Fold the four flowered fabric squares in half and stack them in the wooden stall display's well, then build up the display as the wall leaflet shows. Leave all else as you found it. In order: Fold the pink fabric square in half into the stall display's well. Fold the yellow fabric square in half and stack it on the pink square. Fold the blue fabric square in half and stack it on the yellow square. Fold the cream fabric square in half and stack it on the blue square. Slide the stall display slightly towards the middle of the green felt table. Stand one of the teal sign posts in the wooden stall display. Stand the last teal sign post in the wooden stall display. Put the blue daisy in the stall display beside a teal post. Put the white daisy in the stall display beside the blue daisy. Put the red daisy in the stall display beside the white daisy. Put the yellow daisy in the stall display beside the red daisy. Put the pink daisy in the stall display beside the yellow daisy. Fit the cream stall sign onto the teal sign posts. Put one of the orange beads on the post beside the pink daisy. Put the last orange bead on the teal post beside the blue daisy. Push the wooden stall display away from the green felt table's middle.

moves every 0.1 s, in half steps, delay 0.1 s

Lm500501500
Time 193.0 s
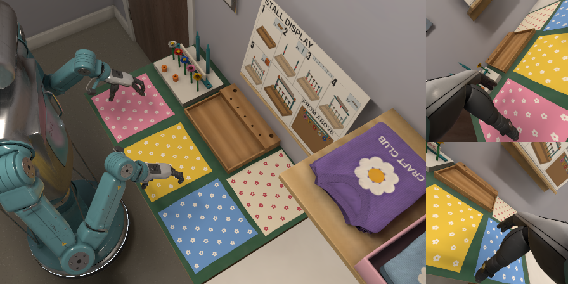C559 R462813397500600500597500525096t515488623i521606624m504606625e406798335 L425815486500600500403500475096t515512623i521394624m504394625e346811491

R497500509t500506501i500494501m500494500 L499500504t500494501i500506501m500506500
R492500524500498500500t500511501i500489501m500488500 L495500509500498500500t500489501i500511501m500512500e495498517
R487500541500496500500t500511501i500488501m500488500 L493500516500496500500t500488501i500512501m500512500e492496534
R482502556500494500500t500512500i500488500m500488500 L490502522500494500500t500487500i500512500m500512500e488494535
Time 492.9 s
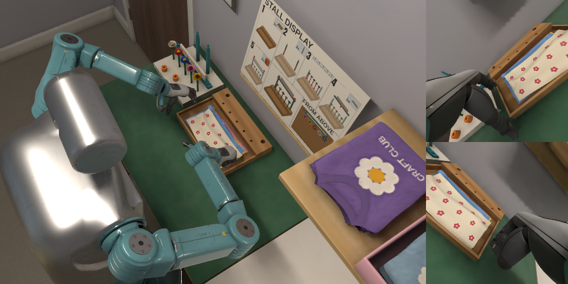C559 R514827420500600500586500552000t521544580i518547624m506544575e519773338 L475827483501600500415501448096t515509624i521397625m504395625e385759490

R515494491506498501500 L497486505498490490500t499489500i500512500m500511500e488488502
R518492489509496503500 L497484507496488487500t499488500i500511500m500512500
R522490486509496503500 L497482507495486485500t500485500i500511500m500512500
R524490486511496502500 L495482509495482485500i500511500m500512500
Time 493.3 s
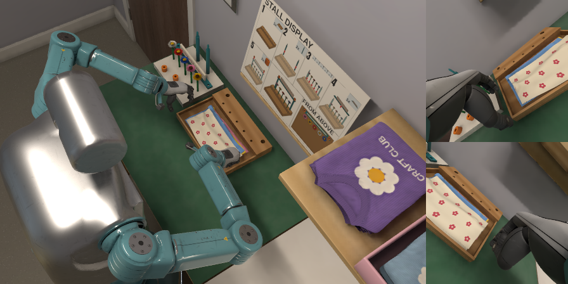C559 R517826419499600504585499553000t521544580i518547624m506544575e521772333 L475824484507600499418505443069t515494624i521411626m504408625e383757490

R526490485513494502500e513488459 L496480511495482483500t500497500i500506500m500511500
R526492485513494504500 L494480513497482482500t500498500i500505500m500505500
R528492487511494504500 L496480511496482480500t500502500i500501500m500500499
R526494487511494504500 L494482513495480483500t501493499i500507499m500502499
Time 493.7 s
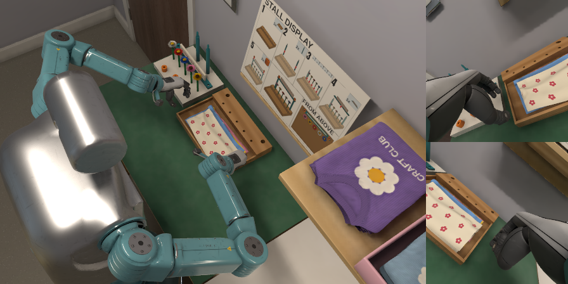C559 R522823416497599513582496556000t521544580i518547624m506544575e524770325 L474820487520598497428513432044t515483624i521423626m504424626e378755490

R526494485511494502500 L496482513495482483500t500499500i500502500m500503500
R526496485511496502500 L496484513495482483500t500495499i500504499m500502500
R526498487513496502500 L496486513496482480500t499502500i500498500m500501500
R526500487513494504500 L497486515497480482500
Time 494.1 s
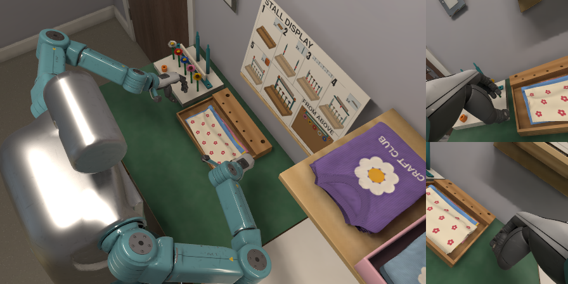C559 R528822413494598520580493559000t521544580i518547624m506544575e525769316 L474816489533594497440519422038t515479624i521427625m504425625e375754489

R526500487511494504500 L495486515495480483500
R526502487511496502500 L495484517495482483500
R526502487513496502500 L495486517495482483500
R525502490513494502500 L497486519497482482500
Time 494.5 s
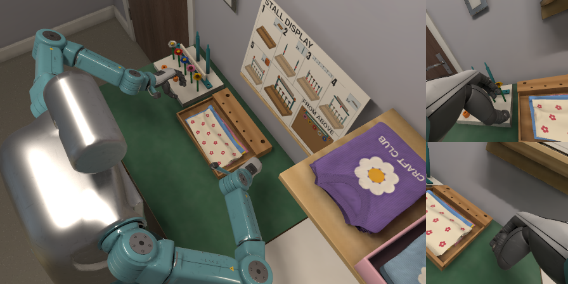C559 R532822411491596527578490561000t521544580i518547624m506544575e525769309 L473813492544590499453523415040t515481624i521426625m504425625e372754489

R527502489511494502500 L497486519497482482500
R527502489511494502500 L498486521495480483500
R525502490513494504500 L498488521495480483500
R524504488513496504500 L498488521497482482500
